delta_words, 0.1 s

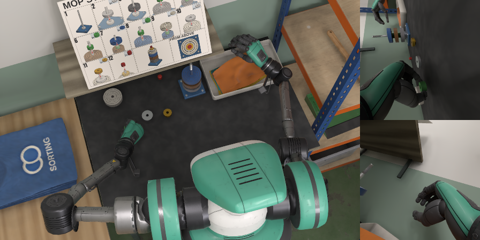R 146 1575 1012, -78 34 53, -24 -94 24, 20, tips 15 29 124, 21 64 125, 4 65 125, -12 64 122, -28 67 109. L -269 1685 724, -47 64 60, -78 0 -62, 11, tips 15 -29 124, 15 -64 125, 6 -45 63, -10 -43 56, -22 -42 51. Base. Camera 1709, -4 91 41, 100 4 0

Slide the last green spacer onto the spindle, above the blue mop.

R right 0t500500500i500500500m500500500r500500500l500500500 L up 19 near 1 close 11t501490497i501511497m500500500r500499500l500500500 B500500500
